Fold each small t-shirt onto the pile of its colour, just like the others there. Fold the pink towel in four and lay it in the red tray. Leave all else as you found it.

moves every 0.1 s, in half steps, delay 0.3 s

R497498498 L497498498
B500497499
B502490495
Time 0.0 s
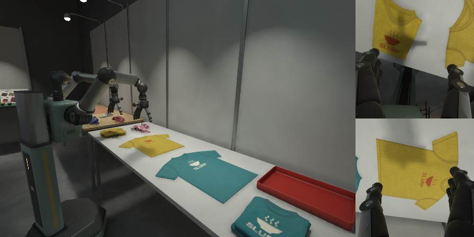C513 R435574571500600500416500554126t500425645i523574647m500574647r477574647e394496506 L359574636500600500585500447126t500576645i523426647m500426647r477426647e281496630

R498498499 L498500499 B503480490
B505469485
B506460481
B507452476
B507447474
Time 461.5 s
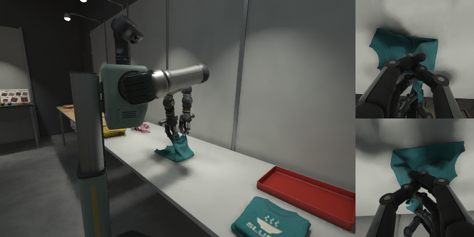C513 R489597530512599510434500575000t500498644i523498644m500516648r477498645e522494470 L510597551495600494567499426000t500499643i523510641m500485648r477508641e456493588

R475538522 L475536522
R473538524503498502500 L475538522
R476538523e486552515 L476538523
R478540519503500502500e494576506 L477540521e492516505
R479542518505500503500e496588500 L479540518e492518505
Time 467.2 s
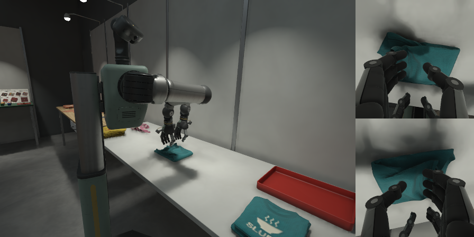C513 R486608531501598519434486574031t500475645i523523647m500524646r477524647e530518462 L508608553488599503566510426031t500525645i523476647m500477646r477476647e463500584

R539496449497500501500 L545496448
R540500447 L543498447
R534498457498500499500 L538498455
R523498467498498499500 L526498467
R511498483 L512498481
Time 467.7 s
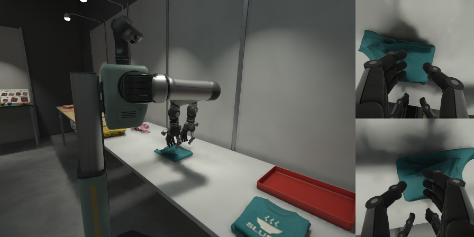C513 R497608518501598517434488574031t500475645i523523647m500524646r477524647e538512451 L520608540488599503566511426031t500525645i523476647m500477646r477476647e475502573

hold
hold
hold
hold
hold
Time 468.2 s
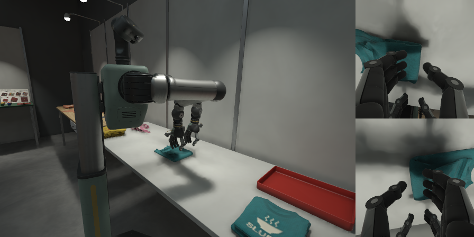C513 R500608514502599517434489574031t500475645i523523647m500524646r477524647e540512447 L524608536488599503566511426031t500525645i523476647m500477646r477476647e479503570

R499506497 L498506499
R497514498 L498514499
R496524500497500501500 L497524498
R496532500 L497530498501500498500
R496534500 L498532499
R498534499499500502500 L497534498
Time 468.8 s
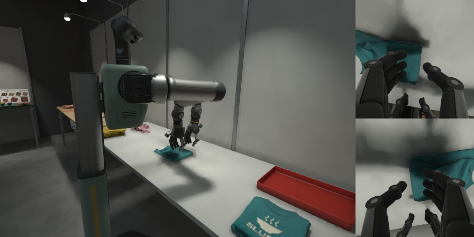C513 R500610514502599516434489574031t500475645i523523647m500524646r477524647e540514447 L524610536488599503566511426031t500525645i523476647m500477646r477476647e479505569

R498534499 L498532496
R496534500 L498534496501500498500
R496532500499500502500e494516506 L497534498
R496532500 L496532500
R497526501 L497526498501500498500
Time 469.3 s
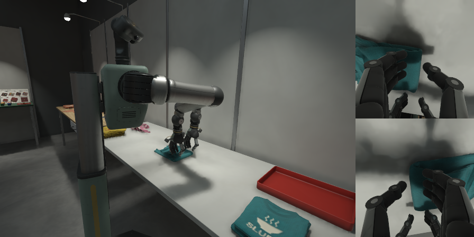C513 R499620514501599515434489574031t500475645i523523647m500524646r477524647e538520449 L524620536488599504566510426031t500525645i523476647m500477646r477476647e480510568

R497518498500500500500 L498518499
R499508497
hold
hold
hold
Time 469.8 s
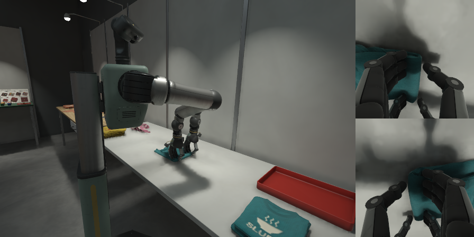C513 R499627514500599514434490574031t500475645i523523647m500524646r477524647e537523450 L523627536489599504566511426031t500525645i523476647m500477646r477476647e481514567

L498500499
R498500499 L498502499
R498502499 L497504498
R498504499 L497504498
R498504499 L498504499
R498504499 L498504499
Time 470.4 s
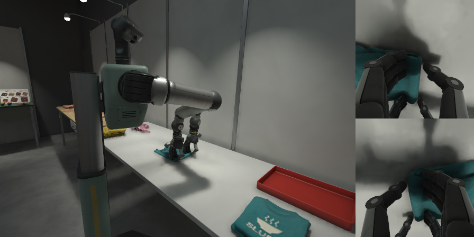C513 R499628514500599514434490574031t500475645i523523647m500524646r477524647e537524450 L523628536489599504566510426031t500525645i523476647m500477646r477476647e481515567

R499504497 L498504499
Rr500499500 L498504499
R501502498
R500502500 L499504497m500499501
hold
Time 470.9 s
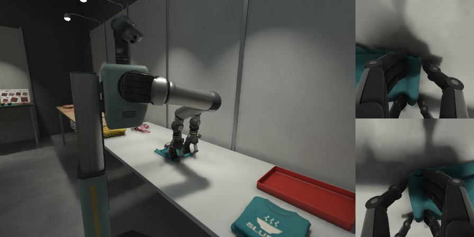C513 R499629514500599514434489574031t500475645i523524647m500523646r477524647e537524450 L523629536489599504566511426030t500525645i523476647m500477646r477477647e481515567

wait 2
Rm500500501
Rt500503500i500496500m500498500r500497500 Lt500497500i500503500m500503500r500503500
Rt500504500i500494500m500495500r500495500 Lt500495500i500505500m500505500r500505500
Rt500504500m500495500r500495500 Lt500495500i500505500
Rt500504500i500494500m500495500r500495500 Lt500495500i500505500m500505500r500505500
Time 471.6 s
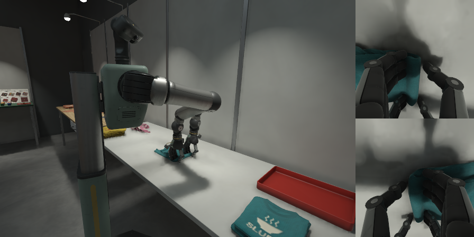C513 R499629514500599514434489574030t500475645i523523647m500523647r477523647e537525450 L523629536489599505566511426030t500525645i523477647m500477646r477477647e481515566

R499502497t500504500i500494500m500495500r500495500 Lt500495500i500505500m500504500r500505500
Rt500504500i500494500m500495500r500495500 Lt500495500i500505500m500504500r500505500
Rt500504500i500494499m500495500r500495500 Lt500495500i500505500m500504500r500505500
R499504497t500504500i500494499m500494500r500495500 Lt500495500i500505500m500505500r500506500
Rt500504500i500494500m500494500r500494500 Lt500495500i500506500r500506500
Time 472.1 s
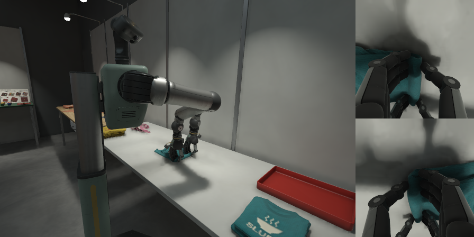C513 R499629515500599514434489574019t500481645i523515647m500517647r477517647e537525450 L523629536489599505566511426020t500518645i523484647m500481646r477482647e481515566

Rt500505500i500495500m500494500r500494500 L499504497t500494500i500506500m500502500r500506500
R502504497t500505500i500495500m500493499r500494500 L499504497t500494500i500506500m500500499r500507500
Rt500505500i500494500m500495499r500494500 Lt500494500i500506500
Rt500505500i500494500m500498499r500494500 L499504497t500493499i500506499r500503499
Rt500506500i500493499r500493499 Lt500493499i500506499m500499500
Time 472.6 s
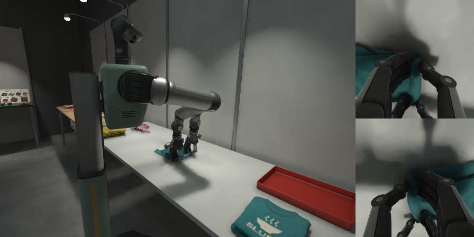C513 R498629515500599514434489574010t500485645i523508647m500513648r477510647e537525450 L523629536489599505566511426013t500513646i523492647m500482647r477487648e481515567

Rt500506499r500493499 Lt500497499i500503500r500504499
Rt500505498i500496498m500496498r500496498 L498502499t500491495i500504498m500504499r500508497
R500504496t500513494i500492496m500490497r500491496 L498502499t500483491i500508496m500509498r500513496
Rt500521489i500488494m500486495r500487494 Lt500477487i500511494m500513497r500516494
Rt500524487i500488494m500484494r500486494 L499504497m500512496
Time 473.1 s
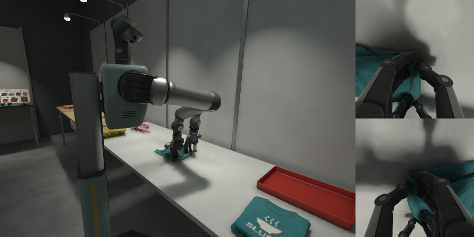C513 R499629515500599514434489574007t500488646i523502647m500513647r477506647e537525450 L523629536489599504566511426009t500507645i523498646m500481646r477488647e481515567

hold
R499504497t500521488 L498504499
Ri500498499
hold
hold
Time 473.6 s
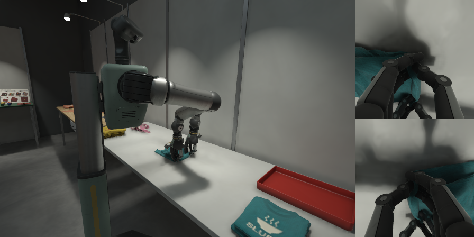C513 R499629515500599514434489574004t500491644i523490641m500513647r477503646e537525450 L523629536489599505566511425005t500503643i523508641m500480646r477490647e481515567

hold
R499506497
hold
R499504497
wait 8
R497498498 L497498501
R497492498 L497492501
R496484500497500498500 L496482502499498497500
R494474501 L496474502498498496500
R492470502497502498500 L495470504
R493470500 L493470503497500498500
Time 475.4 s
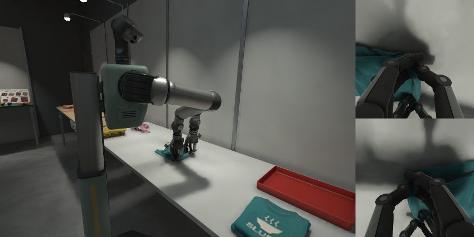C513 R499626515500599513434491574004t500492644i523490641m500513647r477502646e537524450 L523626536490599504566510426005t500503643i523508641m500480646r477491647e480514568

R494470501497500498500 L496468502
R494470501 L496468502498500499500
R496470502497500498500 L496470502498500499500
R494470501 L495472504
R494476501498500499500 L496476502498500499500
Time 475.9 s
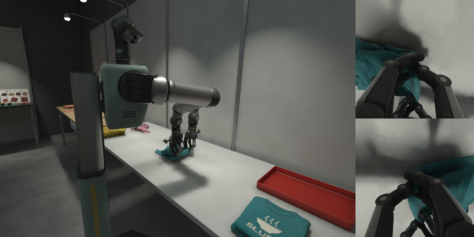C513 R497619516502599511434493575004t500492644i523490641m500513647r477502646e536519453 L522618537492600502566507426006t500503643i523508641m500480646r477491647e477509572

R496484500498500499500 L497482501
R498490499
L499496497
hold
hold
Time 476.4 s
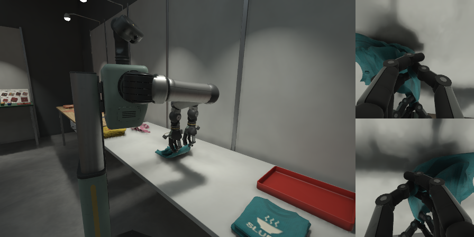C513 R497614517503600509434495575004t500492644i523490641m500513647r477502646e535516455 L521614538492600500567506426006t500503643i523508641m500480646r477491647e474506575

hold
R496486500 L496486502499500497500
R492472502498500499500e493464515 L492472505498500496500
R489456507497500498500e487440525 L490456508497500498500
R486444510495502497500e480430528 L485444512496500500500
R484438514497502498500e477430526 L484438514495500497500
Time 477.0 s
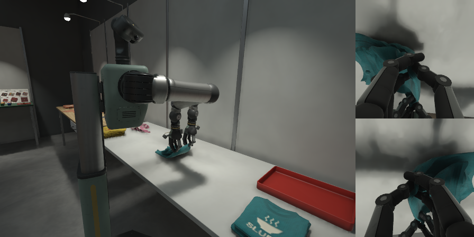C513 R496611517503600509434496575004t500492644i523490641m500513647r477502646e535512456 L521611539494600500567504425005t500503643i523508641m500480646r477491647e472505577

R484440514497500498500e473430524 L484440514495500497500
R484440514497500498500e471432520 L483440515e473460516
R482442514e476448516 L483442515e476448508
R479442518e478464512 L482442517e473452509
R480444521e474456512 L481442519e472464511
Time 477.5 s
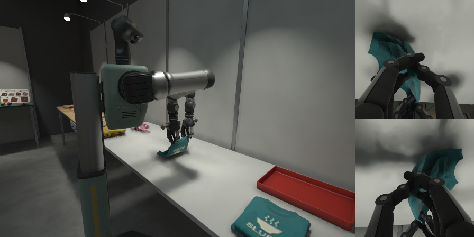C513 R493597521505600505434500575004t500492644i523490641m500513647r477502646e528493463 L518597542496600496567500425005t500503643i523508641m500480646r477491647e464495583

R478444519e469446511 L478444519e468464510
R479442518e471452508 L481442519e469452504
R484442511500498500500 L483442515500498500500e470454503
R491440506 L486440510500496500500e474460500
R495434504500496500500e479448492 L488436511499496502500e473452495
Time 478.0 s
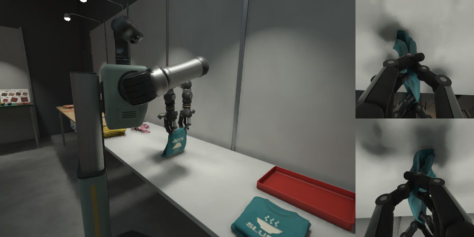C513 R487581527505600505434500575004t500492644i523490641m500513647r477502646e521480466 L512581549496600496567500425005t500503643i523508641m500480646r477491647e455483585

R496432502500494500500e475440487 L489432510500494500500e475450491
R494436501500494500500e481452486 L490434508500492500500e478462493
R497440501500492500500 L494440506500492500500e483464489
R504452498498488499500 L500450504500488500500e486462484
R513462491498482499500 L506462499498482499500e490474489
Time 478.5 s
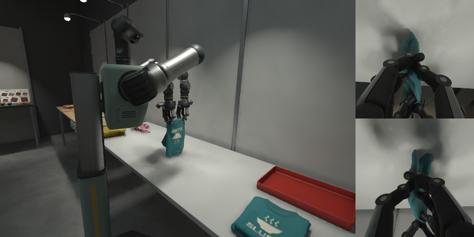C513 R486564529505600505430500572004t500492644i523490641m500513647r477502646e516467463 L509564552496600495570499429005t500503643i523508641m500480646r477491647e447471585

R528468482498476496500 L513468494498476496500m500514496
R542470474498474496500 L521470489498474496500
R549476467498474496500 L525474487498474496500
R558478463498474496500 L528478485498474496500
R560484464498474496500 L528482485498474496500
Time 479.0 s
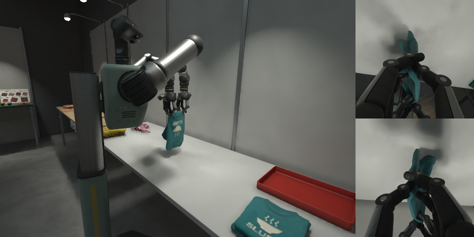C513 R490554527507600504420503560004t500492644i523490641m500513647r477502646e516460457 L511554552499600493580496440005t500503643i523508641m500479646r477491647e444465583

R559488466498474496500 L527486484498474496500r500513494
R554490470498474496500 L526492485498474496500
R553492472499476494500 L526494485500474496500
R554494475499476494500e509488468 L527496486500474496500
R555496476499474494500 L529494483500474496500
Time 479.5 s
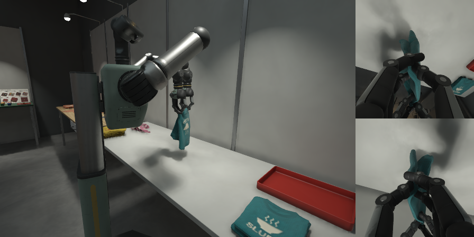C513 R506550519509600504408507538004t500492644i523490641m500513647r477502646e521456446 L519549549504599491592492462005t500502643i523508641m500479647r477491647e447465581

R558496475499474497500 L529494483500474496500
R558496475499474497500 L529496483500474496500
R559496478500474496500 L531498481498474496500
R557498477500476496500 L529496480498474496500
R557498477500476496500 L527496479500474496500
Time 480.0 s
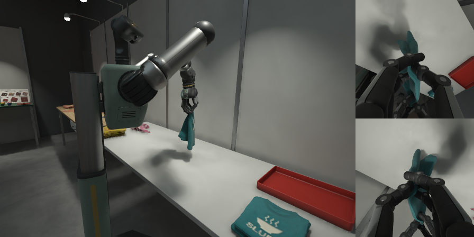C513 R522549513511599506402510515003t500492644i523490641m500513647r477502646e524454436 L527549546510599493598489485005t500502643i523508641m500479647r477491647e452466579

R556496478500474496500 L527498476500474496500
R556498478500474496500 L526498474500474496500
R556498478499474497500 L527498476502474497500
R556498478501474498500 L528498475501472498500
R558498479502474497500 L526498474499472497500t500484490e530496471
